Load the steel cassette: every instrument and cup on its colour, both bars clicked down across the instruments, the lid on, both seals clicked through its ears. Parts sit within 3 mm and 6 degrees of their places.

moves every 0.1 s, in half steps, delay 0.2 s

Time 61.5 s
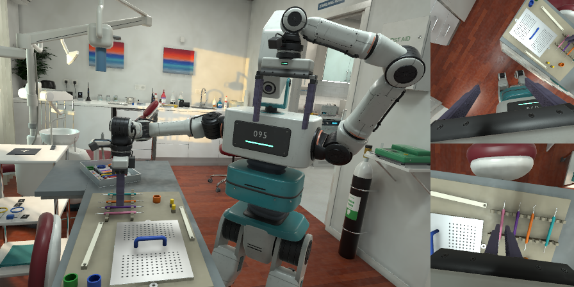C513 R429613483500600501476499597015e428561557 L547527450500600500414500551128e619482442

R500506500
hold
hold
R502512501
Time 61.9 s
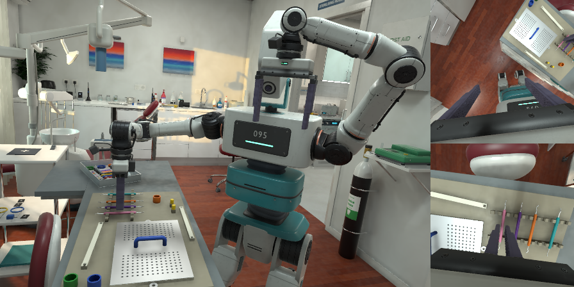C513 R429614483500600500476500597015e428561557 L547527450500600500414500551128e619482442

R502524501
R502526501
R500522500
R500514500
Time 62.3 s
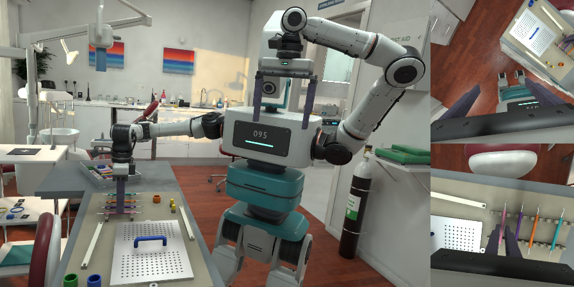C513 R429618483500600500476500597015e429562558 L547527450500600500414500551128e619482442

R500506500
R500502500
hold
R500500500500498500486
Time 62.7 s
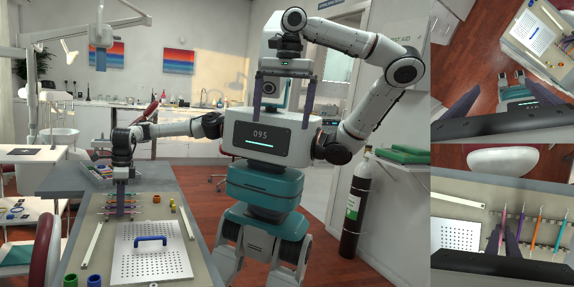C513 R429620483500600500476500597015e429562558 L547527450500600500414500551128e619482442

hold
hold
hold
hold
hold
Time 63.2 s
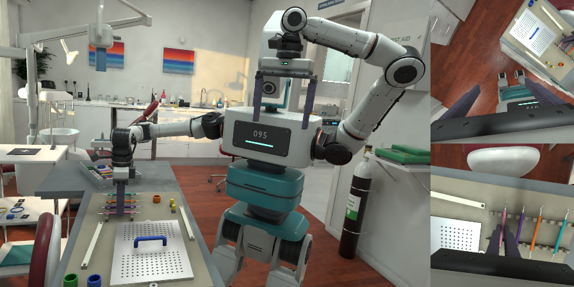C513 R429620483500600500475500597008e429562558 L547527450500600500414500551128e619482442

R500492500
R500478500
R496456507
R490432520
R482436545501496498500
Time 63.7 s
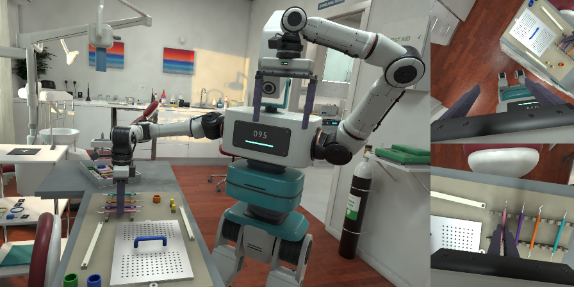C513 R429615484499600500475500597008e428561558 L547527450500600500414500551128e619482442

R470466573501490498500
R461490591501488498500
R459498597500488500500
R459500597502490501500
